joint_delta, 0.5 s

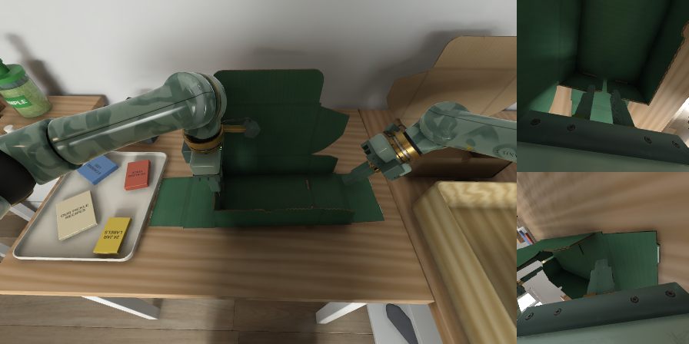R joints 90 55 -102 87 147 -66 31, 508 -222 35, -6 65 -76, -5 -76 -65, 0. L joints 80 27 -74 104 114 -123 27, 476 93 79, 4 0 -100, -100 -3 -4, 28. Torso joints 262. Base. Head 0 52. Camera 169 -1 491, 62 0 -78, 0 -100 0

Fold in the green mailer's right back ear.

R391382676276554357473500 L474493512486483490491503 B500500500 E499500
